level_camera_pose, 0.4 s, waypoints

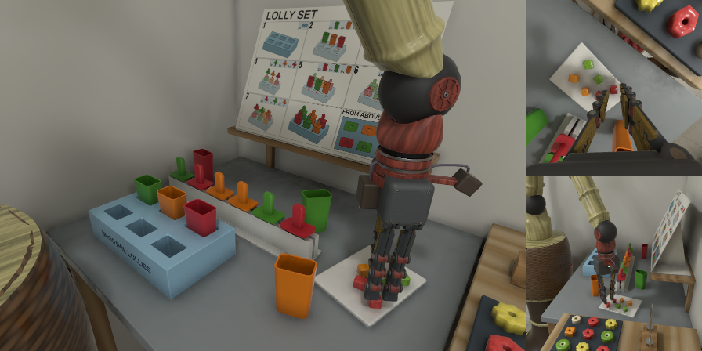R 175 334 358, 1 100 0, -7 0 -100, 24. Camera 394, 0 42 91, 100 -1 0
R544583339501600500493500400024

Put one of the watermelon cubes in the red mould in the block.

R544589339
